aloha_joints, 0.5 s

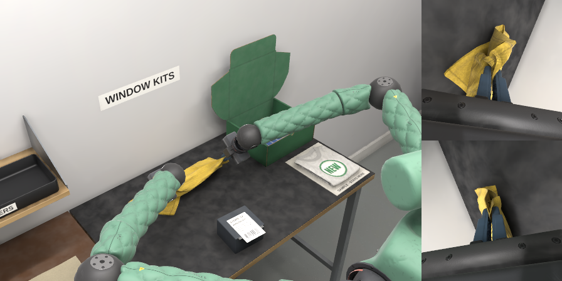R joints 100 36 -107 104 57 -65 -11, 887 -92 91, 60 1 -80, -80 -1 -60, 4. L joints 102 49 -110 107 59 -60 -19, 884 240 92, 60 0 -80, 80 1 60, 5. Torso joints 556. Base. Camera -201 833 1223, 63 -50 -59, -63 -78 -2
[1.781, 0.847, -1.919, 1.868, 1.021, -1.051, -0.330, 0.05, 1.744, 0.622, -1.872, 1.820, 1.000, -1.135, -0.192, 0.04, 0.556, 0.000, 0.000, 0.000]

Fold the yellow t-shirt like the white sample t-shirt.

[1.747, 0.872, -1.943, 1.936, 0.877, -1.039, -0.226, 0.00, 1.707, 0.641, -1.889, 1.889, 0.860, -1.140, -0.091, 0.00, 0.557, 0.000, 0.000, 0.000]
